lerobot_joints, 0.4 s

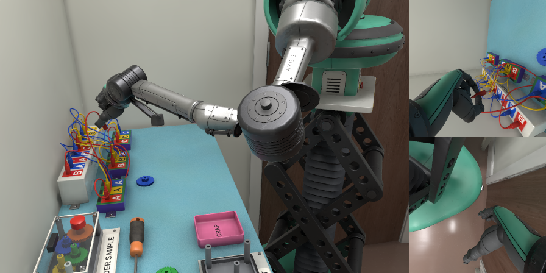R joints -3 21 -68 34 20 -20 51, -21 -270 450, -68 -6 -73, 73 -6 -68, 96, tips 15 -12 123, 21 106 124, 4 106 125, -13 107 122, -28 104 102. L joints -8 56 5 111 -105 40 98, 503 337 986, 71 20 -68, -29 96 -3, 1, tips 18 -34 106, 19 -55 109, 7 -45 63, -10 -42 56, -22 -42 51. Torso joints 349. Base. Camera -103 953 1319, 40 -81 -42, -90 -43 -3
{"right_j1.pos": -3.2, "right_j2.pos": 21.3, "right_j3.pos": -68.5, "right_j4.pos": 34.0, "right_j5.pos": 20.2, "right_j6.pos": -19.8, "right_j7.pos": 50.9, "right_grip.pos": 100, "right_thumb_x.pos": 15.0, "right_thumb_y.pos": -12.1, "right_thumb_z.pos": 123.0, "right_index_x.pos": 21.1, "right_index_y.pos": 105.7, "right_index_z.pos": 124.2, "right_middle_x.pos": 4.0, "right_middle_y.pos": 106.4, "right_middle_z.pos": 125.3, "right_ring_x.pos": -12.5, "right_ring_y.pos": 106.7, "right_ring_z.pos": 121.6, "right_little_x.pos": -28.2, "right_little_y.pos": 104.4, "right_little_z.pos": 102.2, "left_j1.pos": -7.8, "left_j2.pos": 55.9, "left_j3.pos": 4.6, "left_j4.pos": 111.4, "left_j5.pos": -104.6, "left_j6.pos": 40.0, "left_j7.pos": 98.0, "left_grip.pos": 1, "left_thumb_x.pos": 17.8, "left_thumb_y.pos": -33.9, "left_thumb_z.pos": 106.5, "left_index_x.pos": 18.6, "left_index_y.pos": -54.8, "left_index_z.pos": 108.5, "left_middle_x.pos": 6.6, "left_middle_y.pos": -45.3, "left_middle_z.pos": 62.5, "left_ring_x.pos": -10.5, "left_ring_y.pos": -42.4, "left_ring_z.pos": 55.8, "left_little_x.pos": -22.2, "left_little_y.pos": -41.7, "left_little_z.pos": 50.6, "t1.pos": 349.4, "forward.pos": 0.0, "left.pos": 0.0, "turn_left.pos": 0.0}

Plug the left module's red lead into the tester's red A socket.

{"right_j1.pos": -3.2, "right_j2.pos": 21.3, "right_j3.pos": -68.5, "right_j4.pos": 34.0, "right_j5.pos": 20.1, "right_j6.pos": -19.8, "right_j7.pos": 50.9, "right_grip.pos": 100, "right_thumb_x.pos": 14.9, "right_thumb_y.pos": -12.0, "right_thumb_z.pos": 123.1, "right_index_x.pos": 21.1, "right_index_y.pos": 105.6, "right_index_z.pos": 124.3, "right_middle_x.pos": 3.9, "right_middle_y.pos": 106.3, "right_middle_z.pos": 125.3, "right_ring_x.pos": -12.6, "right_ring_y.pos": 106.7, "right_ring_z.pos": 121.6, "right_little_x.pos": -28.2, "right_little_y.pos": 104.3, "right_little_z.pos": 102.2, "left_j1.pos": 1.8, "left_j2.pos": 50.0, "left_j3.pos": -2.6, "left_j4.pos": 100.3, "left_j5.pos": -99.5, "left_j6.pos": 30.6, "left_j7.pos": 74.3, "left_grip.pos": 0, "left_thumb_x.pos": 18.7, "left_thumb_y.pos": -39.6, "left_thumb_z.pos": 103.7, "left_index_x.pos": 20.6, "left_index_y.pos": -46.8, "left_index_z.pos": 102.5, "left_middle_x.pos": 6.6, "left_middle_y.pos": -44.5, "left_middle_z.pos": 63.1, "left_ring_x.pos": -10.7, "left_ring_y.pos": -42.6, "left_ring_z.pos": 55.6, "left_little_x.pos": -21.8, "left_little_y.pos": -41.7, "left_little_z.pos": 50.5, "t1.pos": 349.4, "forward.pos": 0.0, "left.pos": 0.0, "turn_left.pos": 0.0}
